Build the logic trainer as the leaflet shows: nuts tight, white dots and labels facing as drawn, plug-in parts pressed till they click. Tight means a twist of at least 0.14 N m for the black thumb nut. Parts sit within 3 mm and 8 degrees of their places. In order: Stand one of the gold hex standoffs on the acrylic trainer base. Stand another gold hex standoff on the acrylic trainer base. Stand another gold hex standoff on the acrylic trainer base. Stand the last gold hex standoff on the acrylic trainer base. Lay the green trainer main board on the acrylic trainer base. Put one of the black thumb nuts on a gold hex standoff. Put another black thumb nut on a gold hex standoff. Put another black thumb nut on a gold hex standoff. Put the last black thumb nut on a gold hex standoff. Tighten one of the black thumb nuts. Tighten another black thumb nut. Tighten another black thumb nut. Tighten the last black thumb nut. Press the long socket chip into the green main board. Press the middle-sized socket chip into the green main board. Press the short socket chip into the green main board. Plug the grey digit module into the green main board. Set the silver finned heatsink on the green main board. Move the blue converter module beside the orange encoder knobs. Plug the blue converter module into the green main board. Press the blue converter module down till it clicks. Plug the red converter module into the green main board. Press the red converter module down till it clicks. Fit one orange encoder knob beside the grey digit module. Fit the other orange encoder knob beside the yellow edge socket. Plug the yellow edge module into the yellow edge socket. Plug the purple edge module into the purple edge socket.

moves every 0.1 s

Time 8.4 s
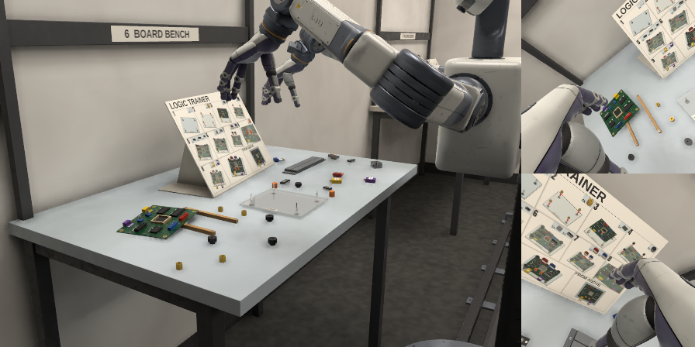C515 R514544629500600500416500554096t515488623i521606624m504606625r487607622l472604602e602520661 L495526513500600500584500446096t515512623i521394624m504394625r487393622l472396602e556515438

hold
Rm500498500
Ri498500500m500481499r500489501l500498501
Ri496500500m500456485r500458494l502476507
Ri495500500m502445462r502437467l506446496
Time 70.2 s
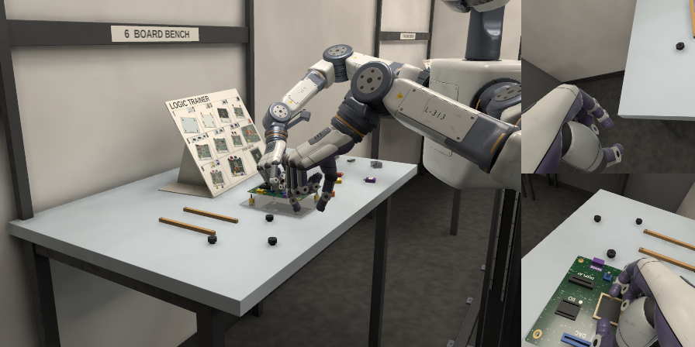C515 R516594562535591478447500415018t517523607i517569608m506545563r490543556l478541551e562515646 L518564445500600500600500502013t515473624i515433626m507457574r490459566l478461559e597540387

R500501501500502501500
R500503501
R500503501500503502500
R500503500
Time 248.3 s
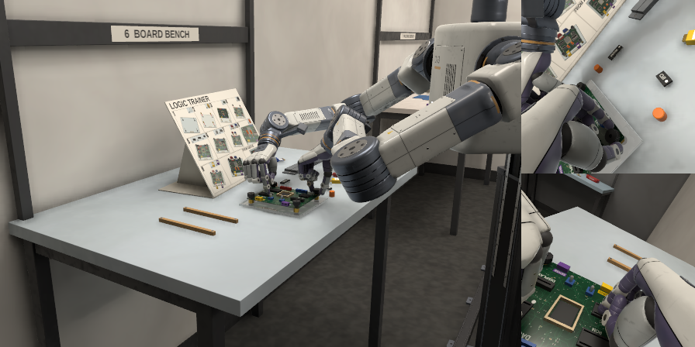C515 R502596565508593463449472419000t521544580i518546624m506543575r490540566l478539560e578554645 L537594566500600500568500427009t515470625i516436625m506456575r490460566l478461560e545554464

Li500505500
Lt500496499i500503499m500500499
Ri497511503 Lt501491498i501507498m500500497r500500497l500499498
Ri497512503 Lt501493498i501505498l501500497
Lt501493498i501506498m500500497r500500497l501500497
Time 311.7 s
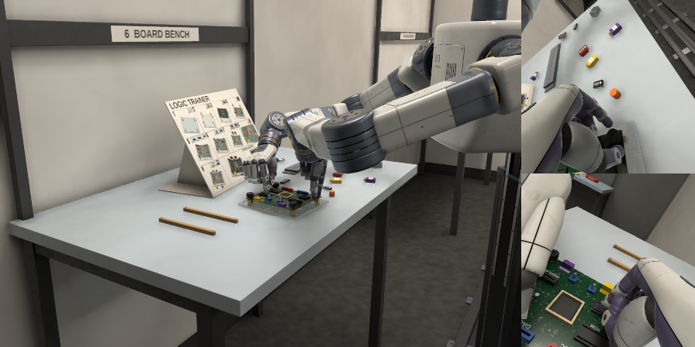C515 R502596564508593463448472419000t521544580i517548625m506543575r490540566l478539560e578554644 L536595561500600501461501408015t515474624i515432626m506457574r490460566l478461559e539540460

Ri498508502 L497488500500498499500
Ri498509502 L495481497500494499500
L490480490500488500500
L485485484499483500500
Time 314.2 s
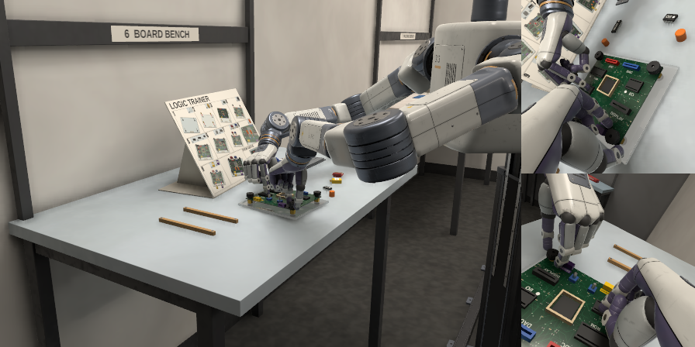C515 R502596564508593463448472419000t521544580i517549625m506543575r490540566l478539560e578554645 L518595538500600499538499407015t515474624i515432626m506457574r490460566l478461559e544537435

hold
L497502501500500500500
Lt500495500i500506500
hold
Ri497513502 L498501500i500507500
Lt500501500i501507500
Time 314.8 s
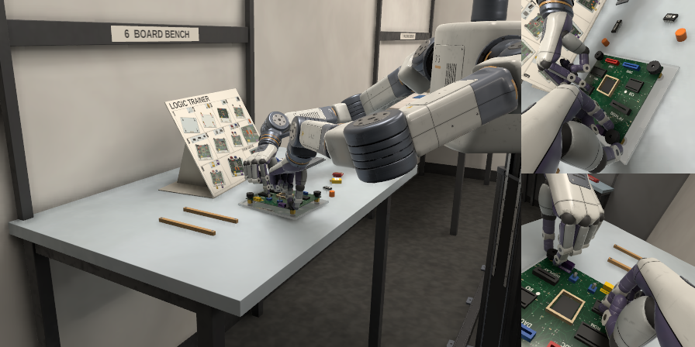C515 R502596564508593463448472419000t521544580i517549625m506543575r490540566l478539560e578554645 L518595538500600499538500407009t515471624i515437626m506457574r490460566l478461559e544537435

Li501505500
Lt500496499i501506498r500500499
Ri497513502 Lt501491498i501509496m500500497r500500497l501500498
Ri497513502 Lt501489498i501511496
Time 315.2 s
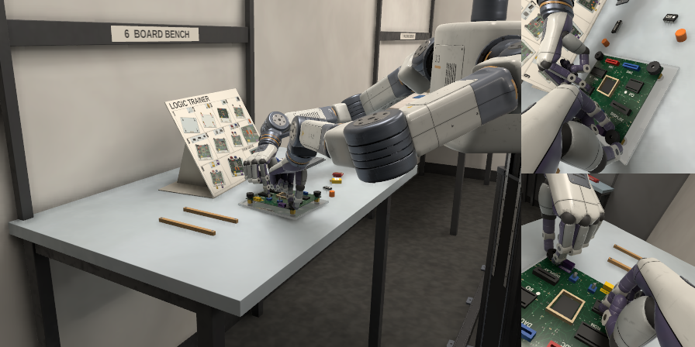C515 R503596564508593463448472419000t521544580i517549625m506543575r490540566l478539560e578554645 L518595538500600500538500407007t515470624i516440626m506457573r490460564l479460558e544537435

Lm500500497r500500497l501499497
Lm500500497r500500497
Lt500492498i501509497m500500497r500500497l500500498
Lt500495499i501506498m500500497r500500497l500500498
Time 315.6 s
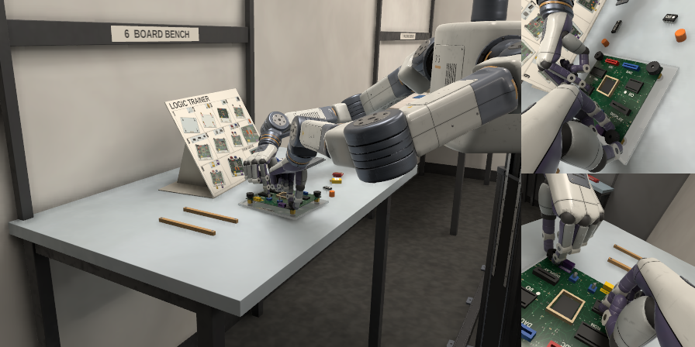C515 R503596564508593463448472419000t521544580i517550625m506543575r490540566l478539560e578554645 L519595538500600500538500407007t515470624i515439626m507456569r490460560l479460555e544537435

Lt500496499m500500497r500499498l500500498
hold
Lt500496499m500500499r499498500
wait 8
Li501505499m500500501r500500501l500500501
Lt500504500i500496500m500500502r500500502l500500502
Lt500505500i500495500m500500503r500500503
Li499496500m500500503l501501502
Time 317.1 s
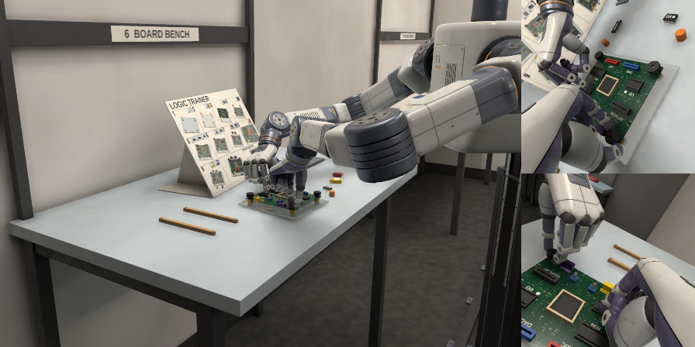C515 R503596564508593463448472419000t521544580i517549625m506543575r490540566l478539560e578554645 L518594538500600499538500407012t515473624i516437626m507456569r490458562l478460556e544537435

Lt501502500m500500503r500500502l501501502
Lr500500502
Lt502499500i500501500m500500502l500500501
Lt501495499i501506499r500500502l500500501
Lt501489498i502512498
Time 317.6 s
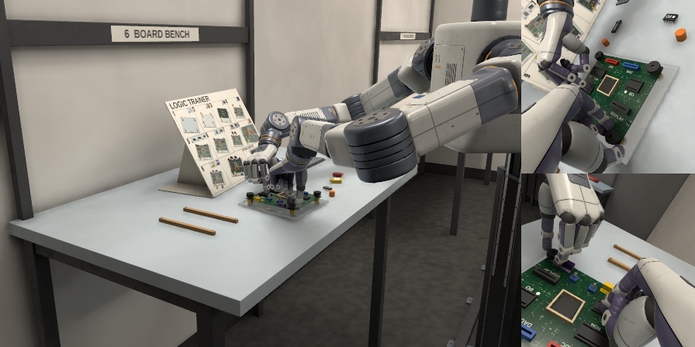C515 R503596564508593463448472419000t521544580i517549625m506543575r490540566l478539560e578554645 L518594538500600500538500407012t517473624i515436626m507456572r490459564l478461558e544537435

Lt500486497i502514497
Lt497489498i501512497m500500501l500500501
Lt497489498i502512497
L497502500t497489497i503512496r500500501
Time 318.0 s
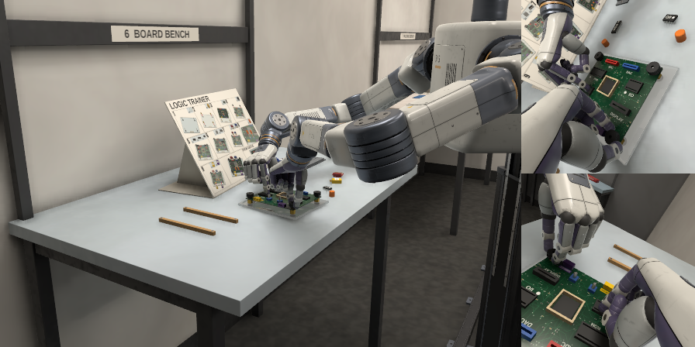C515 R503596564508593463448472419000t521544580i517550625m506543575r490540566l478539560e578554645 L519594538500600500538500407006t515469624i516440626m507456573r490459565l478461559e544537435

Lt497488497i504512496
Lt496487497
Lt496486498i503513496
Lt497485498i502513496m500499501
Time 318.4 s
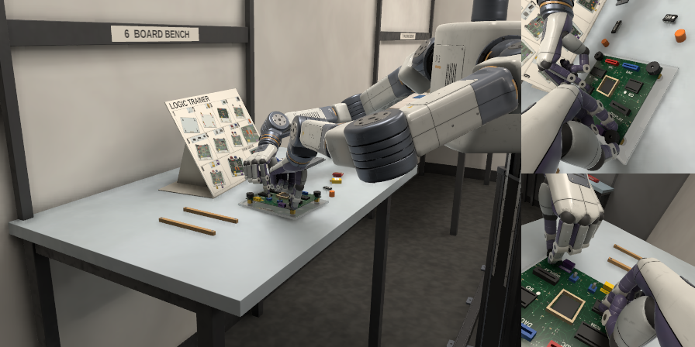C515 R503596564508593464448472419000t521544580i517550625m506543575r490540566l478539560e578554645 L519594538500600500538500407004t509468625i522442626m507456573r490459566l478461559e544537435

Li502513496
Lt501485497i500513496
Lt496498499i503501500
Lt495501500i504498500
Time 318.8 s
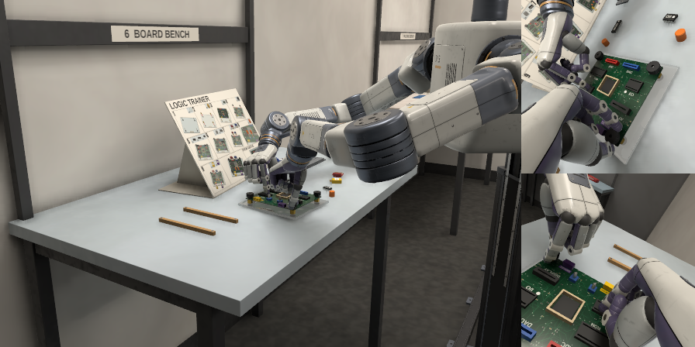C515 R503596564508593464448472419000t521544580i517550625m506543575r490540566l478539560e578554645 L519594538500600499538499407000t503465624i527445626m507456574r490459566l478461559e544537435

Lt496503500i504496500
Lt500505500i500495500
Lt507507500i493493500
Lt513507500i487493500
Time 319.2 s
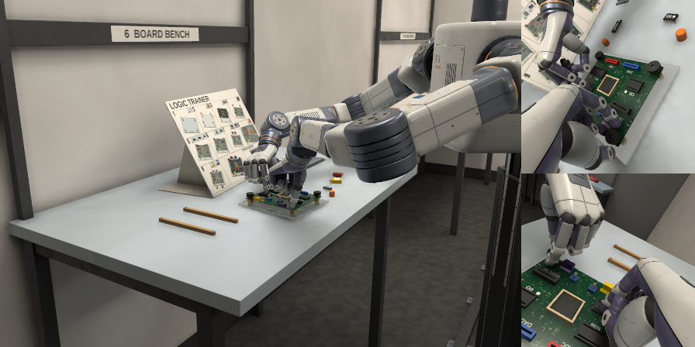C515 R503596564508593463448472419000t521544580i517550625m506543575r490540566l478539560e578554645 L518595538500600499538500407010t505471625i525438626m507456574r490459566l478461559e544537435

Lt514505500i488495500
Lt509499500i493501500
Lt504492499i499509499
Lt501486497i501514497
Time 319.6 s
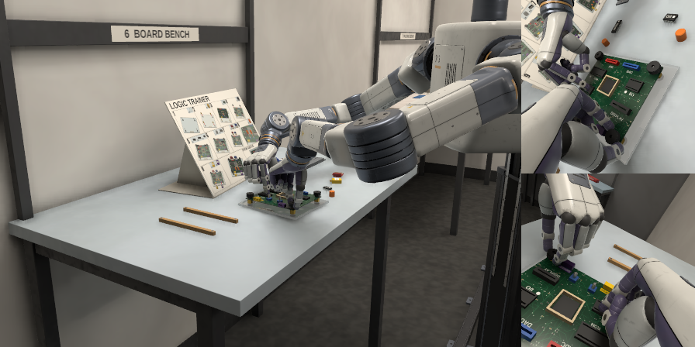C515 R503596564508593463448472419000t521544580i517550625m506543575r490540566l478539560e578554645 L518595538500600500538500407008t516470624i516439626m507456574r490459566l478461559e544537435

Lt498488497i502513497
Lt497489497
Lt497489497i502512496
Lt497488497i503512496
Lt497487497i504512496
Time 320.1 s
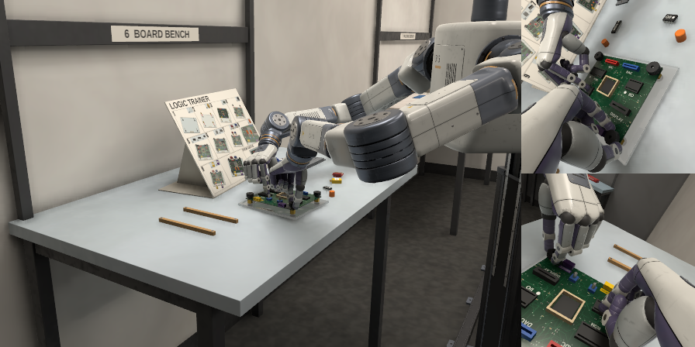C515 R503596564508593463448472419000t521544580i517550625m506543575r490540566l478539560e578554645 L519594538500600500538500407007t514470624i517440626m507456574r490459566l478461559e544537435

Lt496486497i504513496
Lt497485497i503513496
Li502513496
Lt501485498i500513496
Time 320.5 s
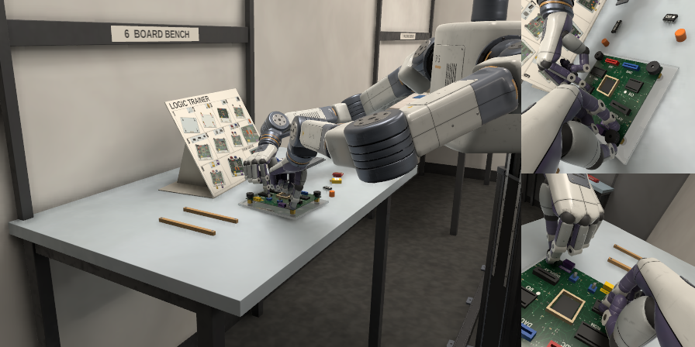C515 R503596564508593464448472419000t521544580i517550625m506543575r490540566l478539560e578554645 L519595538500600499538500407003t506467624i524443625m507455574r490459566l478461559e544537435

Lt497498500i503502500
Lt495500500i503499500
Lt495502500i504497500
Lt498503500i502496500
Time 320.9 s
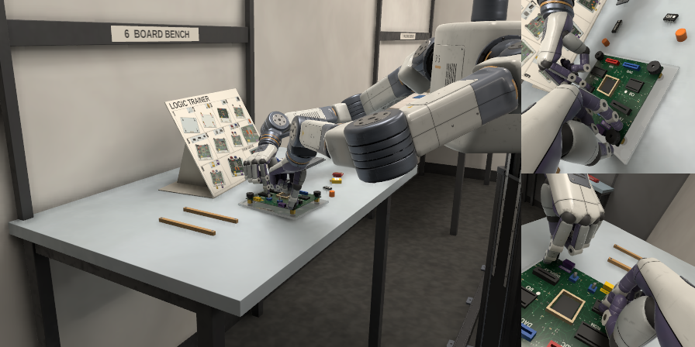C515 R503596564508593463448472419000t521544580i517550625m506543575r490540566l478539560e578554645 L518594538500600500538500407002t501466625i529443625m507455574r490459566l478461559e544537435

Lt505506500i496493500
Lt511507500i489493500
Lt514506500i486495500
Lt511502500i491499500
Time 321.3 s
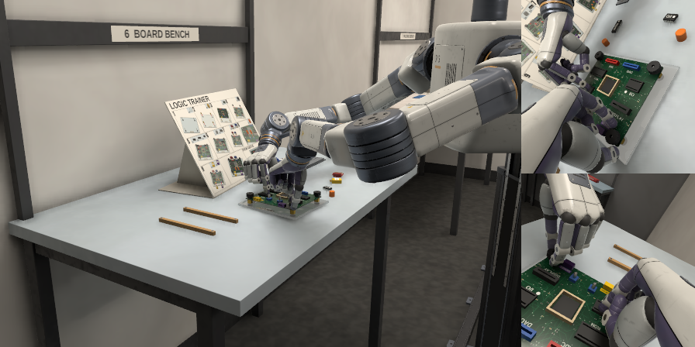C515 R503596564508593463448472419000t521544580i517550625m506543575r490540566l478539560e578554645 L518594538500600500538500407013t511473625i519435626m507455574r490459566l478461559e544537435

Lt506495499i497506499
Lt502488498i501512498
Lt501486497i502514497
Lt497489497
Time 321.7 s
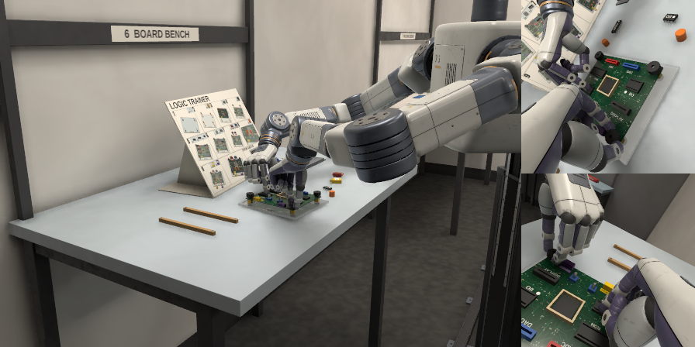C515 R503596564508593463448472419000t521544580i517550625m506543575r490540566l478539560e578554645 L518594538500600500538500407007t517469624i516440626m507455574r490459566l478461559e544537435

Lt497489497
Lt497489497i503512496
Lt496488497
Lt497487497i504513496
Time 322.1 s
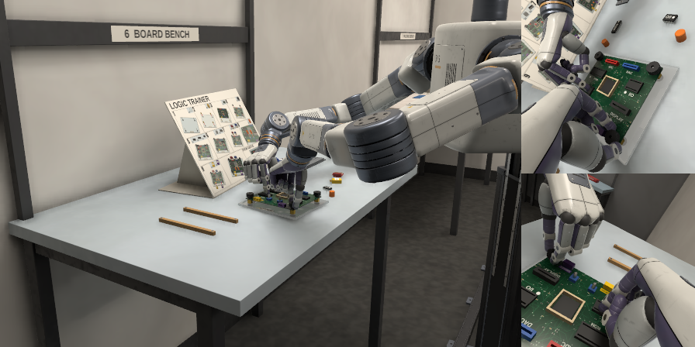C515 R503596564508593463448472419000t521544580i517550625m506543575r490540566l478539560e578554645 L519594538500600500538500407007t513469624i518440626m507455574r490459566l478461559e544537435

Lt497486497i503513496
Lt498485498i503513496
Lt499485498i500513496
hold
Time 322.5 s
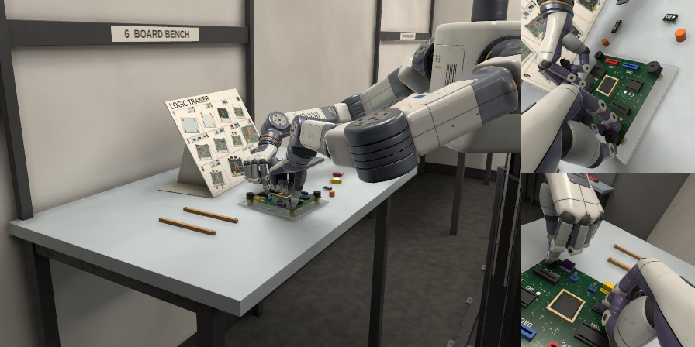C515 R503596564508593464448472419000t521544580i517550625m506543575r490540566l478539560e578554645 L519594538500600500538500407002t506466625i525444625m507456574r490459566l478461559e544537435

Lt496499499i503500500
Lt495501500i505498500
Lt496502500i505497500
Lt501505500i499494500
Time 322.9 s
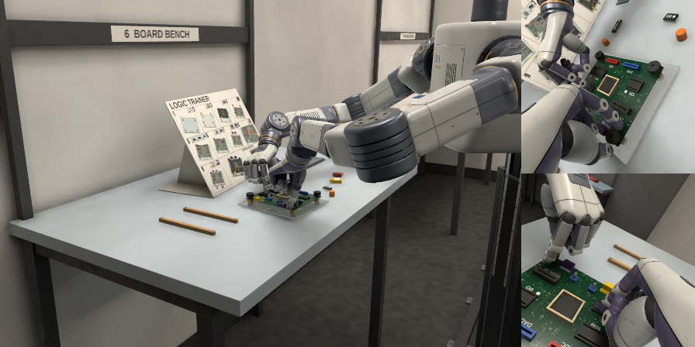C515 R503596564508593463448472419000t521544580i517550625m506543575r490540566l478539560e578554645 L518594538500600499538500407003t501467625i530443626m507455574r490459566l478461559e544537435

Lt509507500i492493500
Lt514507500i487493500
Lt513504500i489497500
Lt508498499i494503499
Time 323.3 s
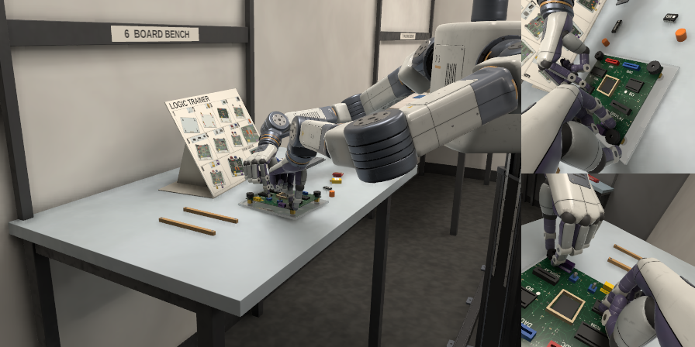C515 R503596564508593463448472419000t521544580i517550625m506543575r490540566l478539560e578554645 L518594538500600500538500407014t514474625i518435626m507455574r490459566l478461559e544537435

Lt503491498i499510498
Lt500486497i501514497
Lt497488497i501512497
Li502512497
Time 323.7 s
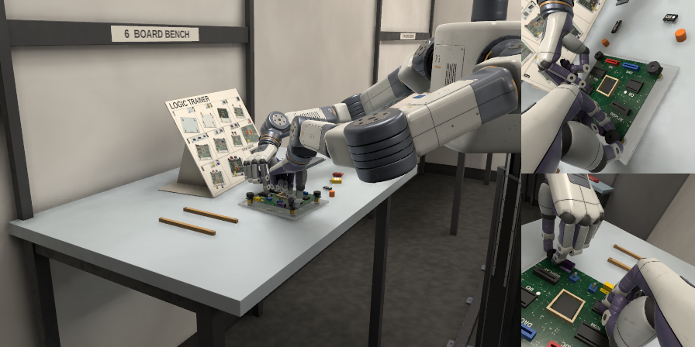C515 R503596564508593463448472419000t521544580i517550625m506543575r490540566l478539560e578554645 L519594538500600500538500407007t516469624i516440625m507456574r490459566l478461559e544537435

Lt497489497
Lt497488497i504512496
Ri498512502 Lt496487497i504512496
Lt496486497i504513496
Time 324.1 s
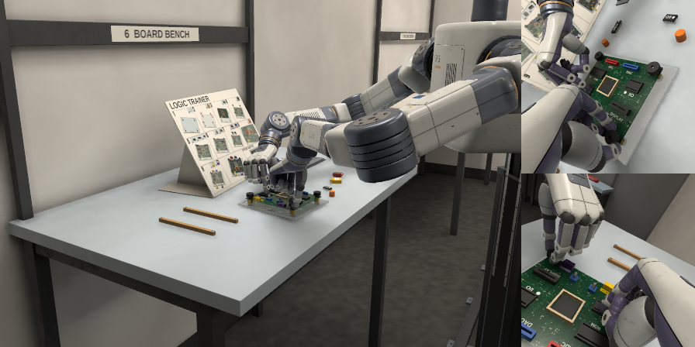C515 R503596564508593463448472419000t521544580i517550625m506543575r490540566l478539560e578554645 L519594538500600500538500407006t512469624i519441625m507455574r490459566l478461559e544537435

Lt498485497i503513496
Lt499485498i501513496
Li499513496
Lt496497500i502501500
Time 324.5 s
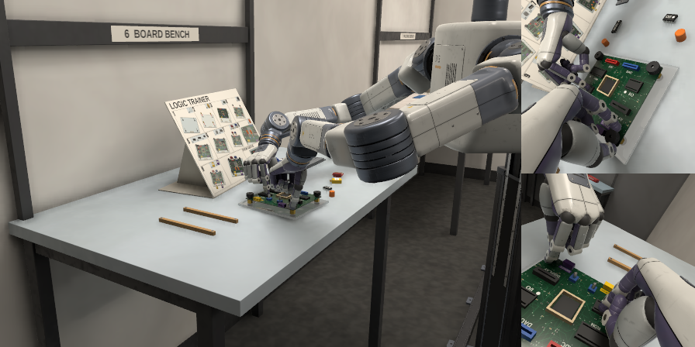C515 R503596564508593464448472419000t521544580i517550625m506543575r490540566l478539560e578554645 L519594538500600500538500407001t506466625i526445625m507455574r490459566l478461559e544537435

Lt495500500i504498500
Lt495502500i504497500
Lt499504500i501495500
Lt506507500i495493500
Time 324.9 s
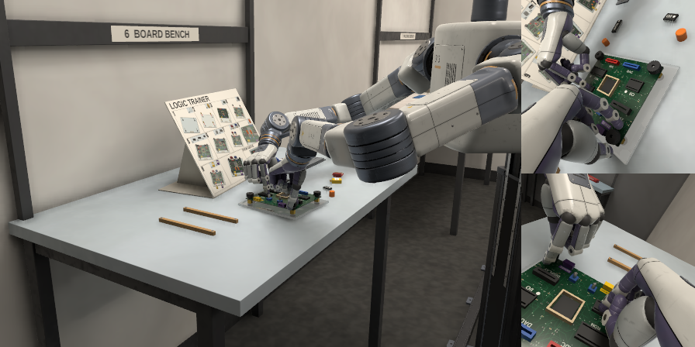C515 R503596564508593463448472419000t521544580i517550625m506543575r490540566l478539560e578554645 L518595538500600499538500407004t500468625i529442625m507455574r490459566l478461559e544537435

Lt512507500i488493500
Lt514506499i487495500
Lt510500499i492500500
Lt505493499i498507499
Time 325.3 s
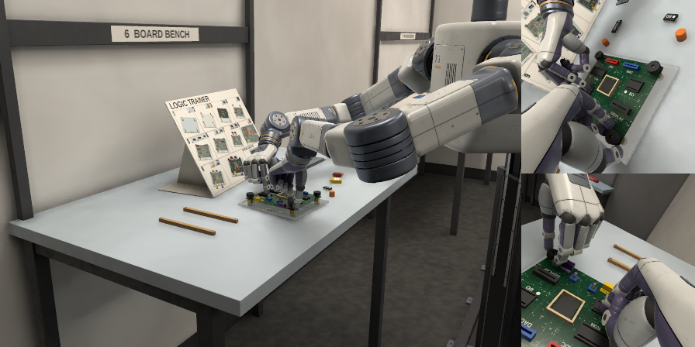C515 R503596564508593463448472419000t521544580i517550625m506543575r490540566l478539560e578554645 L518595538500600500538500407014t515474624i516435626m507456574r490459566l478461559e544537435

Lt501487498i501513498
Lt500487497i501514497
Lt497489498
Lt497489497i502512496
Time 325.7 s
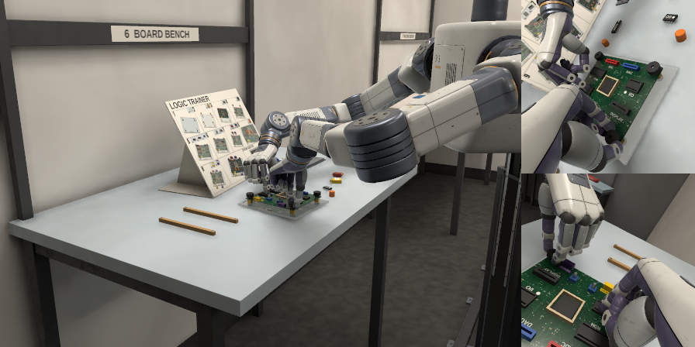C515 R503596564508593463448472419000t521544580i517550625m506543575r490540566l478539560e578554645 L519594538500600500538500407007t516469624i515440626m507456574r490459566l478461559e544537435

Lt497488497i504512496
Lt496487497
Lt496486497i504513496
Li503513496
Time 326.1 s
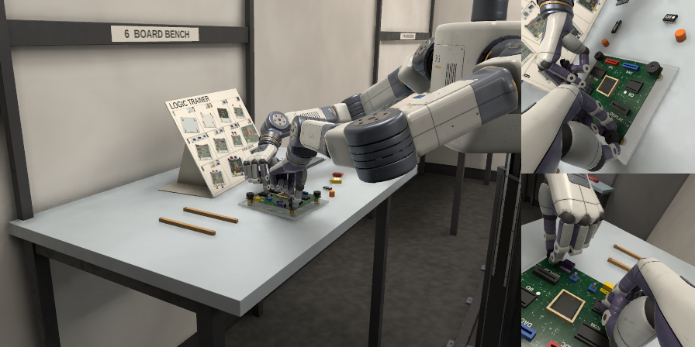C515 R503596564508593463448472419000t521544580i517550625m506543575r490540566l478539560e578554645 L519594538500600500538500407006t511469625i520441626m507455574r490459566l478461559e544537435

Lt498485497i502513496
Lt500485498i501513496
hold
Lt496499500i504500500
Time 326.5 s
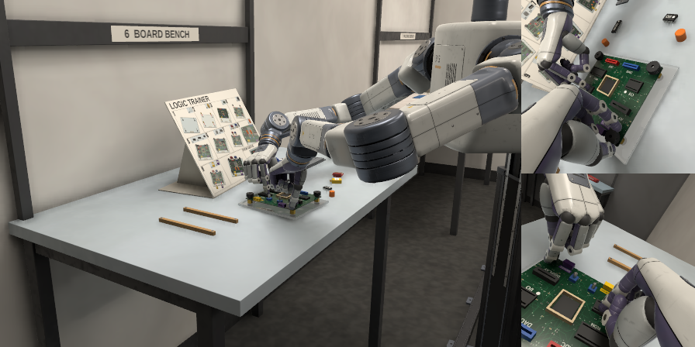C515 R503596564508593464448472419000t521544580i517550625m506543575r490540566l478539560e578554645 L518594538500600499538500407000t504465625i526445625m507455574r490459566l478461559e544537435

Lt495502500i505497500
Lt497504499i503495500
Lt503506500i497493500
Lt510508500i490492500
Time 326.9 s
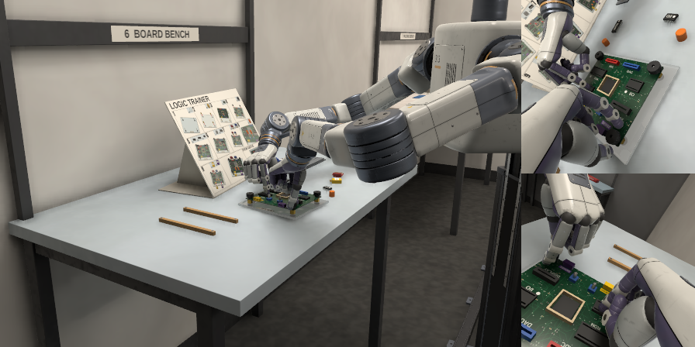C515 R503596564508593463448472419000t521544580i517550625m506543575r490540566l478539560e578554645 L518594538500600499538500407006t502468624i529441625m507455574r490459566l478461559e544537435

Lt514507500i486494500
Lt512503500i490498500
Lt506496499i495505499
Lt502489498i500511498
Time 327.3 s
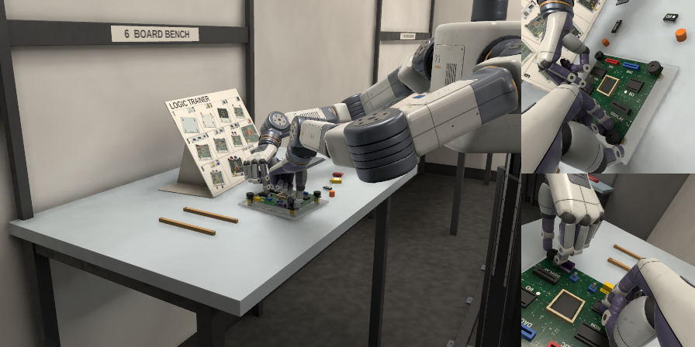C515 R503596564508593463448472419000t521544580i517550625m506543575r490540566l478539560e578554645 L518595538500600500538500407013t516473624i516436625m507455574r490459566l478461559e544537435

Lt501486497i502514497
Lt498489498
Lt497489498i502512497
Lt497489497
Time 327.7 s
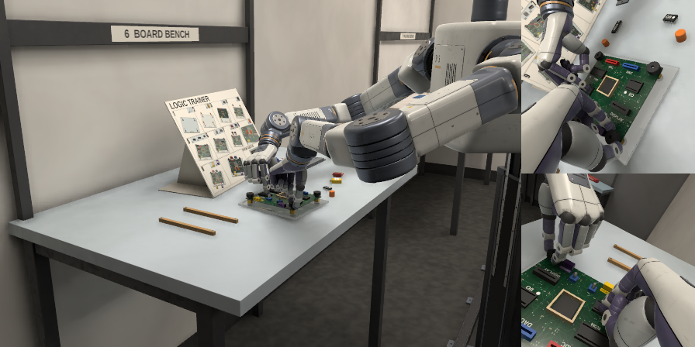C515 R503596564508593463448472419000t521544580i517550625m506543575r490540566l478539560e578554645 L519594538500600500538500407007t515469625i516440626m507455574r490459566l478461559e544537435

Lt497488497i503512496
Lt496487497i504513496
Lt496486497i504513496
Lt497485497i503513496
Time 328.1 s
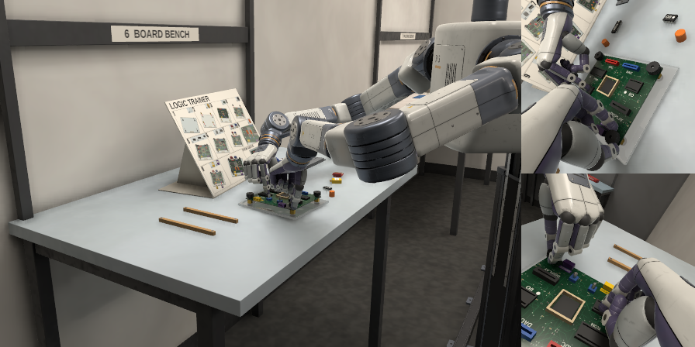C515 R503596564508593463448472419000t521544580i517550625m506543575r490540566l478539560e578554645 L519594538500600500538500407005t508468625i522442626m507455574r490459566l478461559e544537435

L497503500i501513496
Lt502486498i500513496
Lt496498500i503501500
Lt495501500i505498500
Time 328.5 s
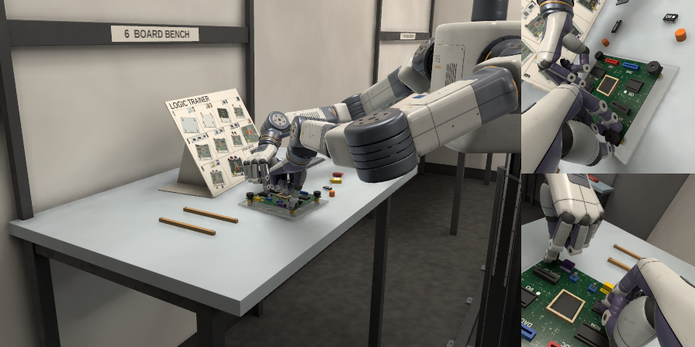C515 R503596564508593464448472419000t521544580i517550625m506543575r490540566l478539560e578554645 L518595538500600500538500407000t503465625i527445625m507455574r490459566l478461559e544537435

Lt496502500i504496500
Lt500505500i500495500
Ri497513502 Lt507507500i493493500
Lt513507500i487493500
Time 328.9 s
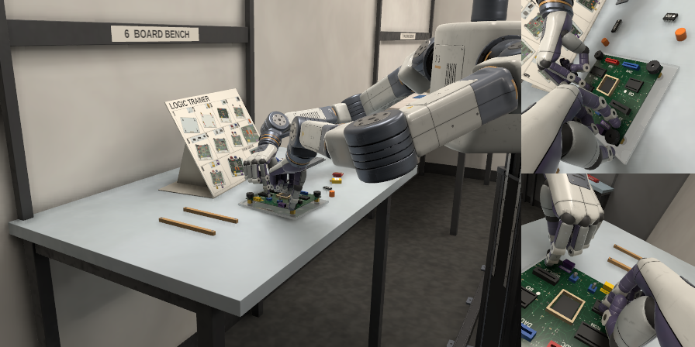C515 R503596564508593463448472419000t521544580i517550625m506543575r490540566l478539560e578554645 L518595538500600499538500407010t505471625i525438625m507455574r490459566l478461559e544537435

Lt514505500i488495500
Lt509499500i493502500
Lt504492499i499509499
Lt501487497i501514497
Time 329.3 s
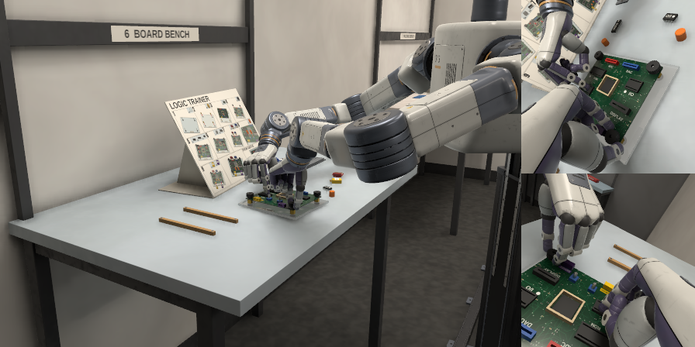C515 R503596564508593463448472419000t521544580i517550625m506543575r490540566l478539560e578554645 L518595538500600500538500407008t516470624i516439626m507455574r490459566l478461559e544537435

Lt498488497i502513497
hold
Lt497489497
Lt497488497i503512496
Lt497487497i504512496
Lt496486497i504513496
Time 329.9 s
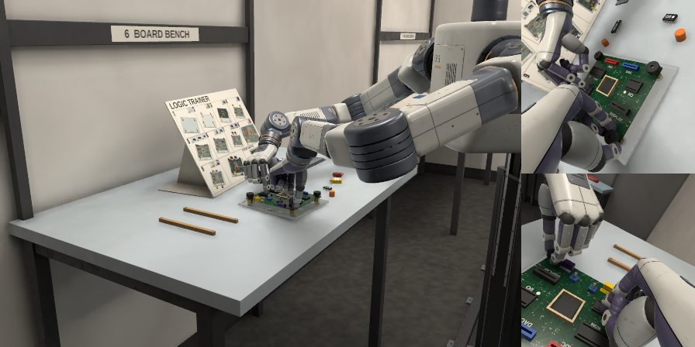C515 R503596564508593463448472419000t521544580i517550625m506543575r490540566l478539560e578554645 L519595538500600500538500407006t513469624i519440626m507455574r490459566l478461559e544537435

Li503513496
Lt498485498i502513496
Ri498512502 Li500513496
Lt496497500i503502500
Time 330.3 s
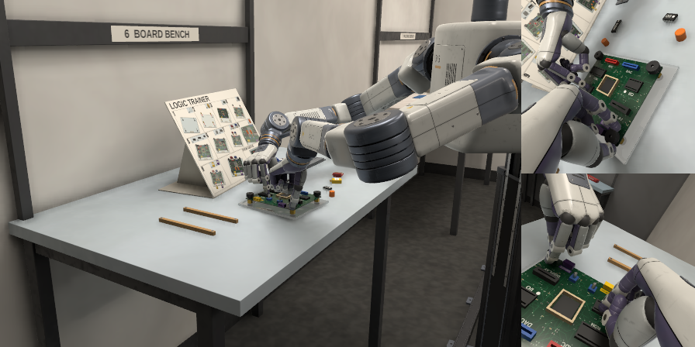C515 R503596564508593464448472419000t521544580i517550625m506543575r490540566l478539560e578554645 L519595538500600500538500407001t505466625i525444625m507455574r490459566l478461559e544537435

Lt496500500i504499500
Lt495502500i505498500
Lt498503500i502496500
Lt504506500i496494500
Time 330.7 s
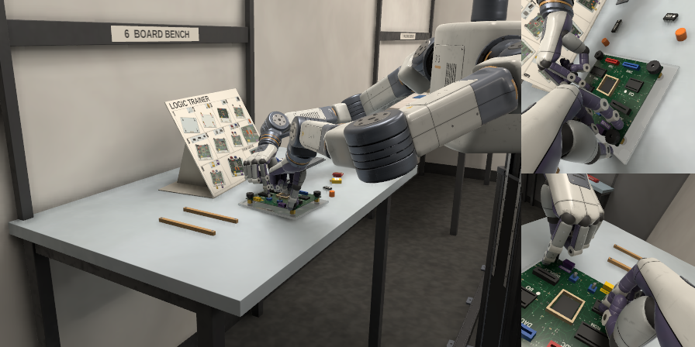C515 R502596564508593463448472419000t521544580i517550625m506543575r490540566l478539560e578554645 L518595538500600499538500407004t500467625i530442626m507455574r490459566l478461559e544537435

Lt511507500i489493500
Lt514506500i486494500
Lt511502499i491499500
Lt506495499i496506499
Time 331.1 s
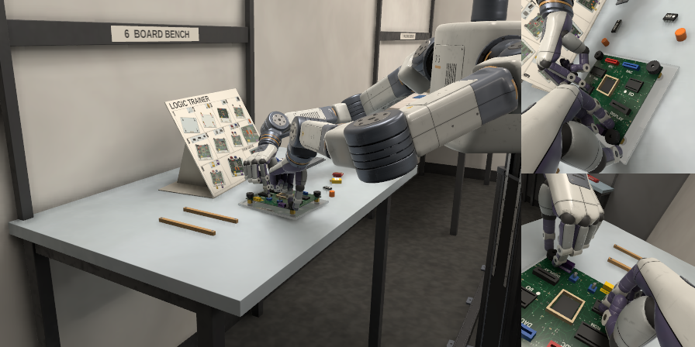C515 R503596564508593463448472419000t521544580i517550625m506543575r490540566l478539560e578554645 L518595538500600500538500407014t514474625i516435626m507455574r490459566l478461559e544537435

Lt502488498i501512498
Lt501486497i502514497
Lt498489498
Lt497489497i502512496
